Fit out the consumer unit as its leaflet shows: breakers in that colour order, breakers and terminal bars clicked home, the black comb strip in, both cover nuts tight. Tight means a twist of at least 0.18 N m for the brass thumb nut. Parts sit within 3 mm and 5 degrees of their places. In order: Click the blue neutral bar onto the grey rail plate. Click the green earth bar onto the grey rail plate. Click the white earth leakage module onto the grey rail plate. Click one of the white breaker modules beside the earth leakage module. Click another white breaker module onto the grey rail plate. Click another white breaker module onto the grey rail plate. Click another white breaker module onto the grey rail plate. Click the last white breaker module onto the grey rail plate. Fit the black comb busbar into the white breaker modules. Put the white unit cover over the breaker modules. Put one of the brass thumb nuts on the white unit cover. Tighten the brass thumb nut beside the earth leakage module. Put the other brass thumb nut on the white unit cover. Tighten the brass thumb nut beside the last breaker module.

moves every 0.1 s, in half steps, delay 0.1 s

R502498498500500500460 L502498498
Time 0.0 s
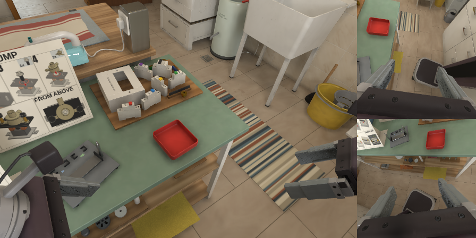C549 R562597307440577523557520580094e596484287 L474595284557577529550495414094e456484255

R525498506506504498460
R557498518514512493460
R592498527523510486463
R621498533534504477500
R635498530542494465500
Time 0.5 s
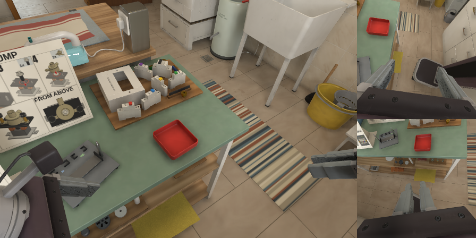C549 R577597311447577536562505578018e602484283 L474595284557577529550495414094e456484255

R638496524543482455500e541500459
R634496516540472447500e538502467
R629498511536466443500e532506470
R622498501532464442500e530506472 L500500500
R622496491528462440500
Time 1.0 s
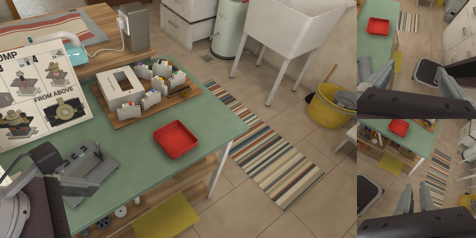C549 R613596316470577556533453582018e614485273 L474595284557577529550495414094e457484255

R623496481522462438500
R624496471517462437500
R625494457513464437500
R624494443508470441500
R612496438503482452500
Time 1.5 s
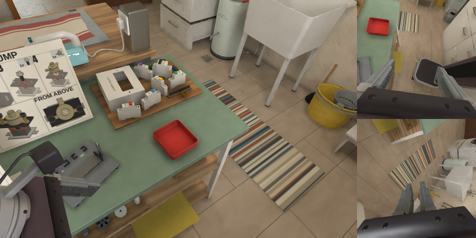C549 R646595308491576564473436572018e621489264 L474595284557577529550495414094e457484255

R594496437499492464500
R561498453498500478500
R526498478499502490500
hold
hold
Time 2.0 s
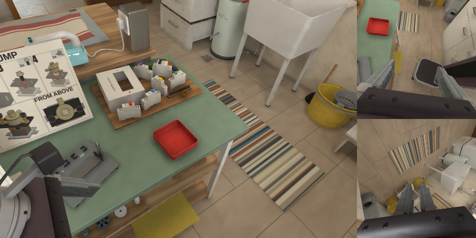C549 R663595297505576565455444570018e625491256 L474595283557577529550495414094e457484255

hold
R500500500
hold
B500498503
B500496509
B500494515
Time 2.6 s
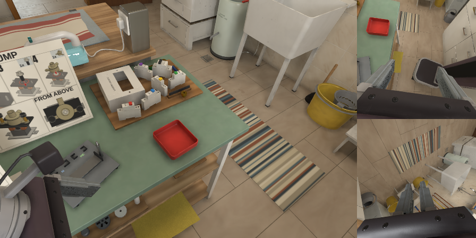C549 R663595298505576564455444570018e625491257 L474595283556577529550495414094e457484254

B500491521
B500488527
B500485532
B500483537
B500481543
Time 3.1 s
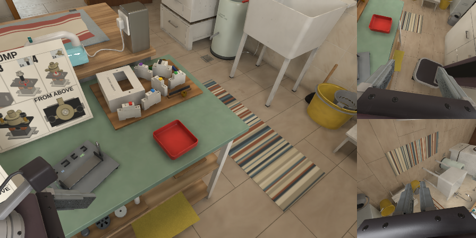C549 R661595309500576564449444566018e627491265 L474595279554577534558495418094e460484248

B500479548
B500476553
B500474557
B500472562
B501471566
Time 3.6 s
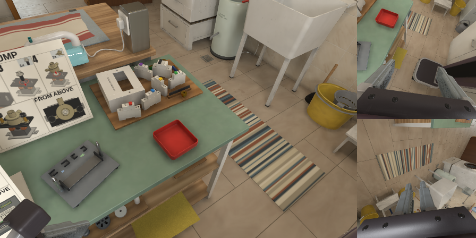C549 R654595333488576563438444555018e629491284 L477595268547577543572495431094e468484236

B501469569
B501468572
B501466576
B501465578
B501464581
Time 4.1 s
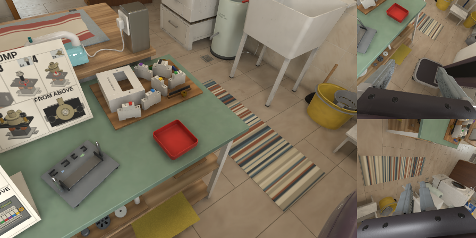C549 R637595365471576558426444537018e626491310 L483595255533577554588495452094e483484221

B502464582
B502462584
B501462584
B501462585
B502462585
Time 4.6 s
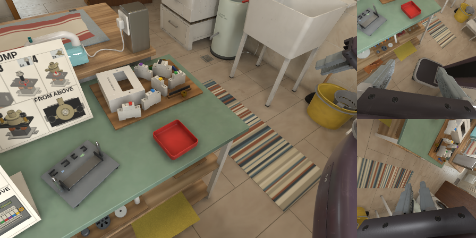C549 R611595392456576547418444515018e614491339 L494595243517577561598495479094e505484210

B502462585
B501462585
B501463584
B502464582
B502464580
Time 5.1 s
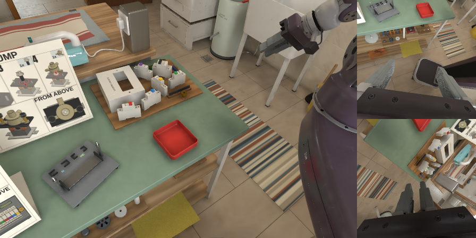C549 R569595413443577529418444485018e592491363 L511595234495577563599495514094e531484206

B501465577
B501466576
B501468573
B501470568
B500471565
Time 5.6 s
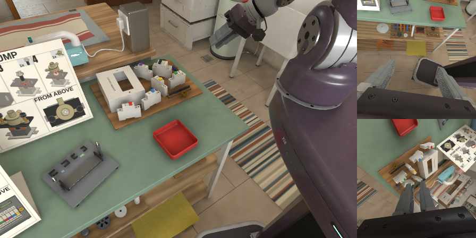C549 R530595419437577511426444462018e567491377 L526595230477577559591495542094e553484210

R500498498 B500473561
B500474557
B501477551
B500479546
B500481542
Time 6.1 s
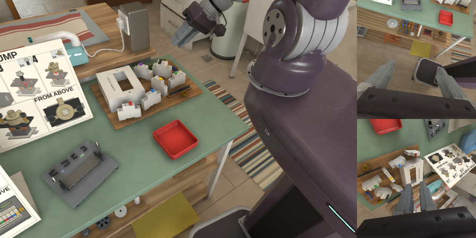C549 R500595416436576497436444447018e546491384 L539595231464577552579495561094e570484217

B500484537
B500487531
B500488526
B500491520
B500494514
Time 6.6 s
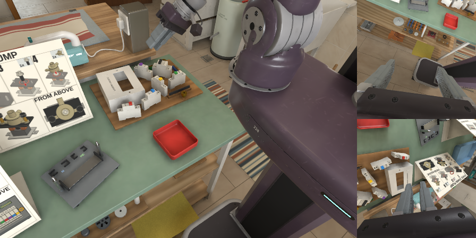C549 R483595411437577488444444439018e532491385 L546595233458577547570495571094e578484223

B500497508
hold
hold
hold
hold
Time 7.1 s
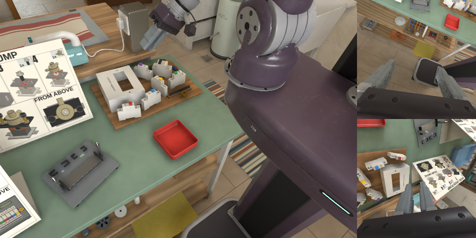C549 R480595409437576487446444437018e530491385 L547595233456577546568495573094e580484224

hold
hold
R500506500e500506500 L500506500e500506500
R502520500e500522500 L502520500e500522500
R502536500e500536500 L502536500e500536500
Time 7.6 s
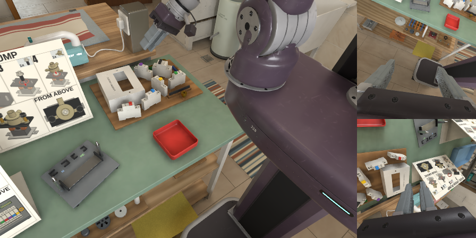C549 R480595410437576487446444437018e530492385 L547596233456577546568495573094e580485224

R500546500e498546502 L500548500e498546496
R500550500e498550504 L500552500e498550494
R500550498e498548502 L500548500e498548496
R500542500e500544500 L500542500e500542500
R502540500e500540500 L502540500e500542500
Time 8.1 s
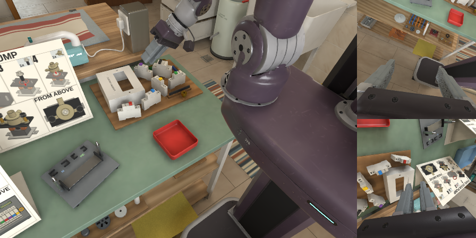C549 R480608409437576486446444437018e529504386 L547608233456577546568495573094e579497223

R502534500e502538498 L502536500e502538504
R500522500e503528492 L500524498e505528510
R500508500
L502500500
hold
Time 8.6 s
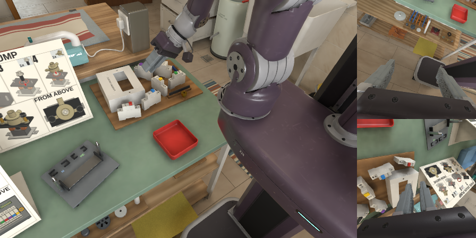C549 R480615409437576487446444437018e530512385 L547616233456577546568495573094e580505225

hold
hold
R482486471494494498500
R462470443488488497500
R453462427486484495500
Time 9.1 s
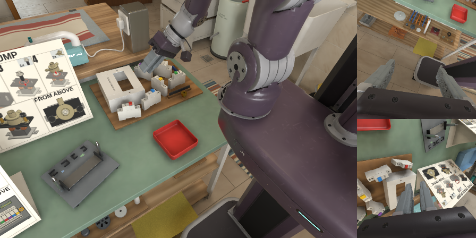C549 R477613405438577482447443437018e529511384 L547616233456577546568495573094e580505224

R450460421484482495500
R448456420484482495500
R448454420482482495500
R450452419482482497500
R452452423482482497500
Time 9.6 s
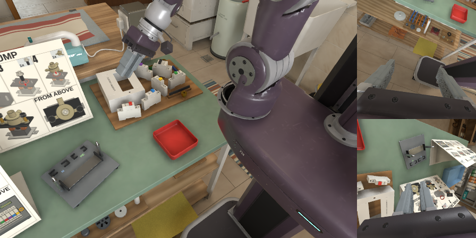C549 R463602384447576463453437438018e523504375 L547616233456577546568495573094e580505224

R459456429482484497500
R466462442486486497500
R480476467492492499500
R493490488496496500500
hold
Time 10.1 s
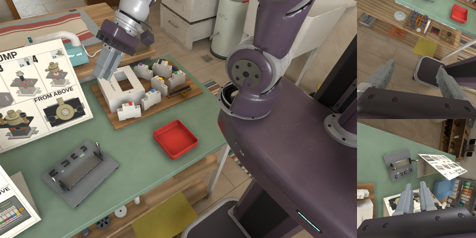C549 R454594370454573449458432440018e518501370 L547616233456577546568495573094e580505224

hold
hold
hold
R514512531502508500500
R529524566506518498500
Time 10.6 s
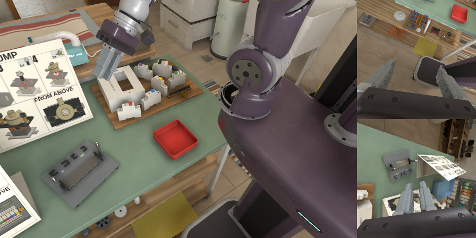C549 R454594370454572449458431441018e518501370 L547616233456577546568495573094e580505224

R541536591512524495500
R548542607518526493500
R552546615521526488500
R553548617521524486500
R555548618523522482500
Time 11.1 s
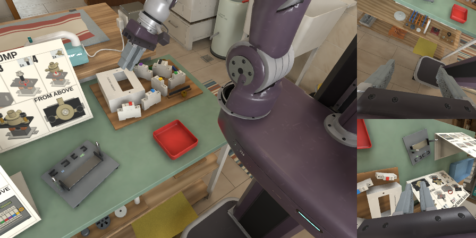C549 R466605398449581470441442443018e521504379 L547616233456577546568495573094e580505224

R557548618522520478500
R557548618520516476500
R559548616520512474500
R561548616518510471500
R558546614514510471500
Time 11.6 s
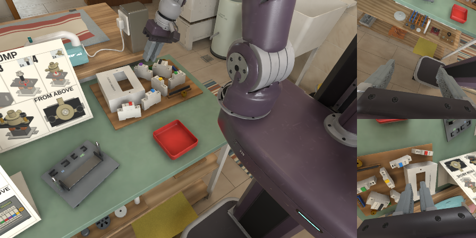C549 R481618429464593491424465445018e522511392 L547616233456577546568495573094e580505224

R559546616512508471500
R558544614510506473500
R558544614506504473500
R558546610504504476500
R556552606503504480500
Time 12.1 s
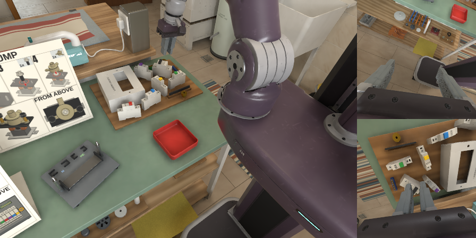C549 R496630460487599499416488448018e521525410 L547616233456577546568495573094e580505224

R551556597503504482500
R537558570503502486500
R523556542503500492500 L500500498
R509534519504500496500
hold
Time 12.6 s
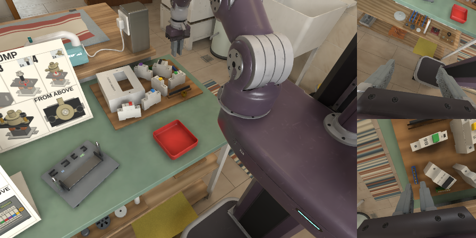C549 R506646479499600499414498449018e523549423 L547616233456577546568495573094e580505224

R500498498
hold
hold
hold
hold
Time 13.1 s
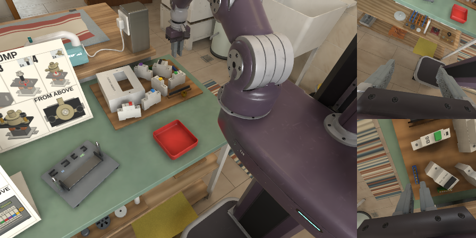C549 R506646479500600500414500449018e522551423 L547616233456577546568495573094e580505224

R500496498
hold
hold
hold
R504514498
R506532496500502500500
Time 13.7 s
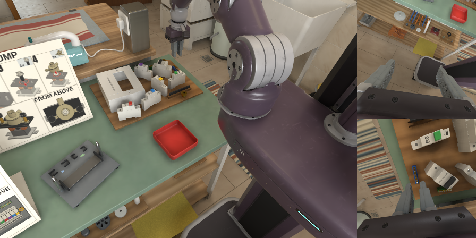C549 R506646479500600500414500449018e522551423 L547616233456577546568495573094e580505224

R506548496
R504556498
R502558498
R502552498
R502540498
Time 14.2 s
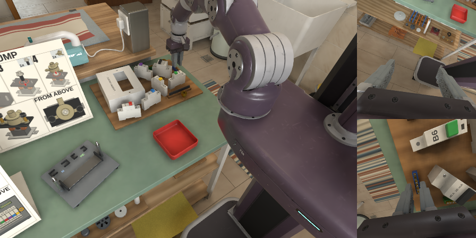C549 R507660479500600499413499450018e522561425 L547616233456577546568495573094e580505224

R500528498
R500514498
hold
hold
R500498500500500500482
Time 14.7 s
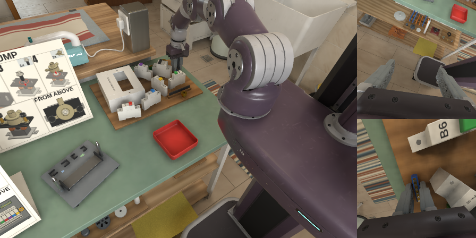C549 R507666479500600500413500450018e522568425 L547616233456577546568495573094e580505224

hold
hold
hold
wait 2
R502464498
R500428498
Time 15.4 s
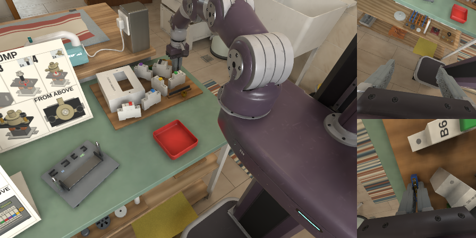C549 R507666479500600500413500450011e522568425 L547616233456577546568495573094e580505224

R498396494500498498500
R493386484502496498500
R471404454508486495500
R448436424515476491500
R435460410523470488500
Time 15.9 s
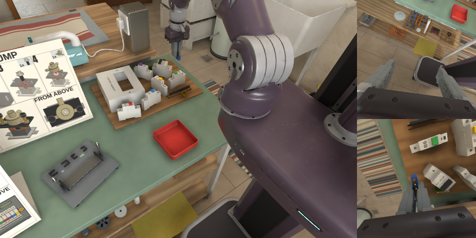C549 R504642475501600504416503446011e520543420 L547616233456577546568495573094e580505224

R436476412529468488500
R447486426527470488500
R458490443523476490500
R467492454522480492500
R471492460520482495500
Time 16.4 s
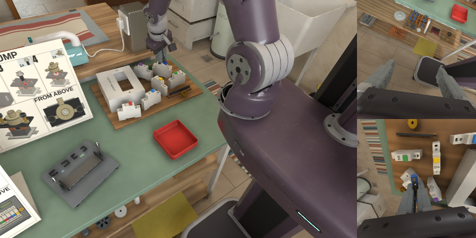C549 R489636455507595529434527429011e509527401 L547616233456577546568495573094e580505224

R469490458520480495500
R462490453522476494500
R449490435527470492500
R436490420531462490500
R427494409527456490500
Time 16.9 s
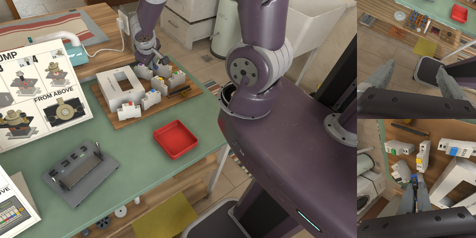C549 R478634441504586550453546425011e506528384 L547616233456577546568495573094e580505224

R423498403520452493500
R423504401511450491500
R423510401503452490500
R423514399499452488500
R422518395495450488500
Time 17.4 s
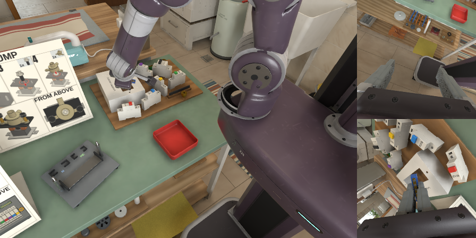C549 R457634414485577562491562422011e501532365 L547616233456577546568495573094e580505224

R424522393485450485500
R426526397478454479500
R435528406474460480500
R448526420475466482500
R459520437477474484500
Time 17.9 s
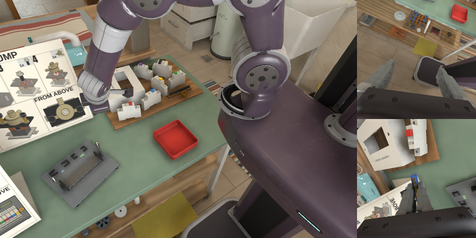C549 R437641386475587544535550421011e489533356 L547616233456577546568495573094e580505224

R468514450481480485500
R475512458483482487500
R477512462485484489500
R475512462485486489500
R473514456485484487500
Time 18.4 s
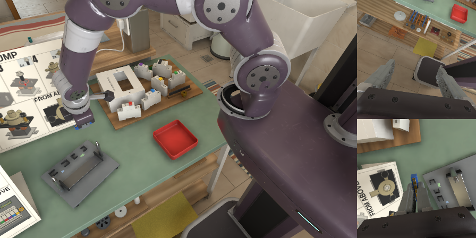C549 R428646371482595525556531423011e477533354 L547616233456577546568495573094e580505224

R464520440481480483500
R455526427479476481500
R448536416479472481500
R448548416481472483500
R461556439487480491500
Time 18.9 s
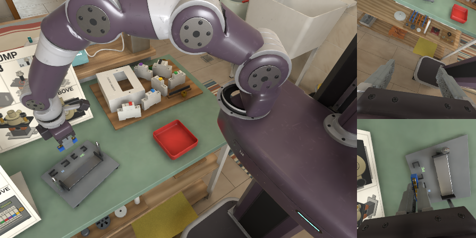C549 R417652354495600507574508433011e468545349 L547616233456577546568495573094e580505224

R480554467494490496500
R493532488
R500510500
hold
hold
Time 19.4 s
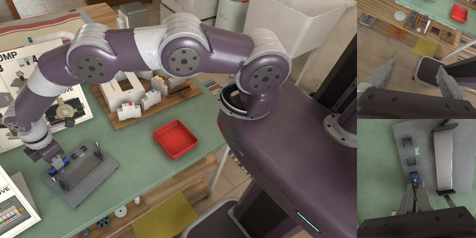C549 R412663344500600501581500441011e465561346 L547616233456577546568495573094e580505224

hold
hold
hold
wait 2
R500500498502500502500
R498502496
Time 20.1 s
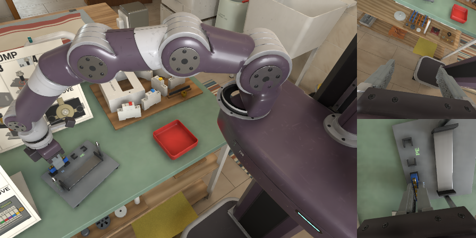C549 R412663345500600501580501441011e465561346 L547616233456577546568495573094e580505224

R500504498502500502500
R502504500
R502508500
R502512500
R502514500
